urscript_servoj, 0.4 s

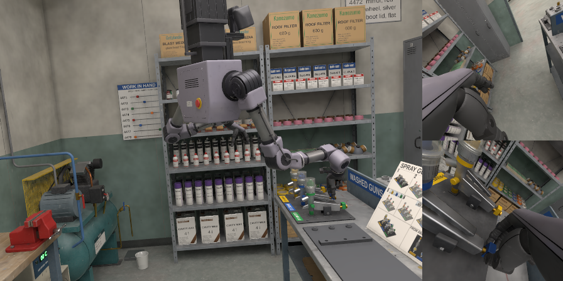R joints 17 3 75 34 -71 -58, 533 -207 53, 0 0 -100, 61 79 0, 15, tips 14 32 124, 22 62 126, 5 63 125, -12 43 56, -28 40 51. L joints -16 48 137 28 -76 34, 401 362 283, 0 0 -100, -100 0 0, 96, tips 15 12 123, 26 -105 124, 5 -106 125, -16 -106 122, -40 -102 103. Torso joints 655. Base. Camera -787 -1333 583, 50 86 -13, 86 -51 -8
servoj([0.3002, 0.0513, 1.3071, 0.5887, -1.2318, -1.0105]) # right
rq_move(216) # right
set_thumb([0.014, 0.032, 0.124]) # right
set_index([0.022, 0.062, 0.126]) # right
set_middle([0.005, 0.063, 0.125]) # right
set_ring([-0.012, 0.043, 0.056]) # right
set_little([-0.028, 0.040, 0.051]) # right
servoj([-0.2731, 0.8324, 2.3915, 0.4807, -1.3251, 0.5917]) # left
rq_move(0) # left
set_thumb([0.015, 0.012, 0.123]) # left
set_index([0.026, -0.105, 0.124]) # left
set_middle([0.005, -0.106, 0.125]) # left
set_ring([-0.016, -0.106, 0.122]) # left
set_little([-0.040, -0.102, 0.103]) # left
set_torso([0.655])
set_base([0.000, 0.000, 0.0000])

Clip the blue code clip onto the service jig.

servoj([0.3024, 0.0492, 1.2679, 0.5937, -1.2035, -1.0298]) # right
rq_move(255) # right
set_thumb([0.020, 0.065, 0.110]) # right
set_index([0.020, 0.042, 0.119]) # right
set_middle([0.005, 0.048, 0.119]) # right
set_ring([-0.012, 0.044, 0.056]) # right
set_little([-0.027, 0.039, 0.051]) # right
servoj([-0.2791, 0.8436, 2.3932, 0.4830, -1.3187, 0.6005]) # left
set_base([0.000, 0.000, -0.0001])
